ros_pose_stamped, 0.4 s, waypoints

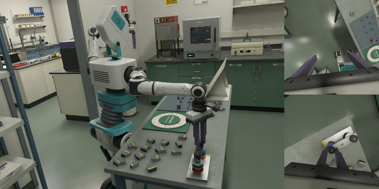R -83 -740 931, 0 0 -100, -97 23 0, 28. L 437 243 1277, 0 0 -100, 0 -100 0, 128. Base. Camera -918 -1236 1519, 66 67 -32, 69 -72 -10
right_pose: {position: {x: -0.0828, y: -0.7402, z: 0.9315}, orientation: {x: -0.619, y: 0.785, z: 0.000, w: 0.000}}
right_gripper: {position: 0.0282}
left_pose: {position: {x: 0.4372, y: 0.2431, z: 1.2766}, orientation: {x: 1.000, y: 0.000, z: 0.000, w: 0.000}}
left_gripper: {position: 0.1280}
base: {forward: 0.0000, left: 0.0000, turn_left: 0.000}

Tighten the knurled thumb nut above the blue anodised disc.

right_pose: {position: {x: -0.0829, y: -0.7403, z: 0.9316}, orientation: {x: -0.908, y: 0.420, z: 0.001, w: 0.001}}
right_gripper: {position: 0.0201}
left_pose: {position: {x: 0.4372, y: 0.2428, z: 1.2768}, orientation: {x: 1.000, y: 0.000, z: 0.000, w: 0.000}}
